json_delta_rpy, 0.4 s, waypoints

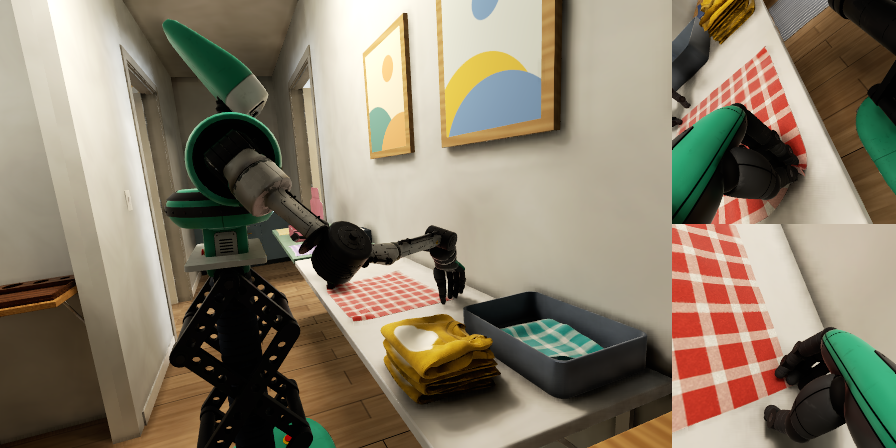R 557 -156 17, -2 -3 -100, 70 71 -4, 31, tips 15 24 124, 21 70 126, 4 70 125, -12 70 122, -28 72 109. L 287 120 22, 1 -1 -100, -7 100 -1, 0, tips 15 -41 125, 21 -53 126, 5 -49 127, -13 -47 122, -28 -49 109. Base. Camera 18 -945 408, 28 95 -16, 95 -29 -9

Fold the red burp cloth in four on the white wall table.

{"right": {"position": {"x": 1.0, "y": -2.5, "z": -2.3}, "rotation": {"roll": -0.3, "pitch": 0.2, "yaw": -0.1}, "grip": 0.33, "thumb": {"thumb_x": 0.0, "thumb_y": 0.1, "thumb_z": 0.0}, "index": {"index_x": -0.1, "index_y": 1.4, "index_z": -0.3}, "middle": {"middle_x": -0.3, "middle_y": -0.5, "middle_z": 0.8}, "ring": {"ring_x": 0.0, "ring_y": -0.2, "ring_z": 0.0}, "little": {"little_x": 0.1, "little_y": -0.6, "little_z": -0.2}}, "left": {"position": {"x": 0.1, "y": -0.1, "z": -0.1}, "thumb": {"thumb_x": 5.7, "thumb_y": -39.0, "thumb_z": -22.2}, "index": {"index_x": -2.3, "index_y": 23.5, "index_z": -11.3}, "middle": {"middle_x": 0.0, "middle_y": 12.8, "middle_z": -7.4}, "ring": {"ring_x": 0.0, "ring_y": 0.1, "ring_z": 0.0}}}
